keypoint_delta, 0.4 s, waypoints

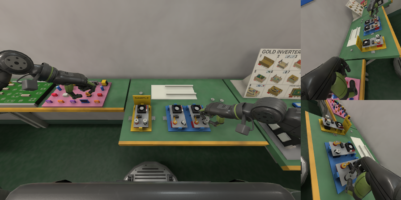R 280 450 243, 0 100 0, -65 0 76, 8, tips 18 31 107, 18 62 108, 7 45 63, -10 43 56, -22 42 51. L -303 350 322, 0 100 0, -82 0 -57, 15, tips 17 -26 106, 17 -68 108, 6 -44 74, -10 -40 66, -21 -39 60. Base. Head 0 50. Camera 499, 0 77 64, 100 0 0

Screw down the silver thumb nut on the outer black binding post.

R498500500515501518487501487t500497500i500505500m500499506r500498505l501499504 L500500500497500498504500503t500500500i500500500m500500500r500500500l501500500 B500500500
